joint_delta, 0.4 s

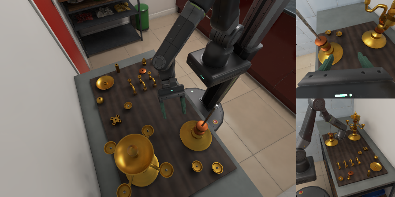R joints -15 38 96 70 46 64, 488 251 1005, 14 73 -67, 98 -18 0, 78. Torso joints 536. Base. Camera 686 476 1581, -18 -51 -84, -92 40 -4

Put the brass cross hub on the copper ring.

R582560421499480540500 B500500500
